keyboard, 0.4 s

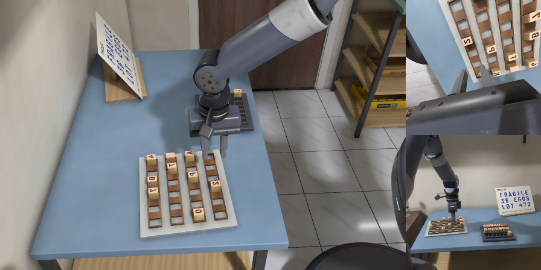R 19 624 636, 1 100 0, -99 1 -10, 31. Camera 698, -1 67 75, 100 1 0

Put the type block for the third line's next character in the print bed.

> a22 f3 s87 q1
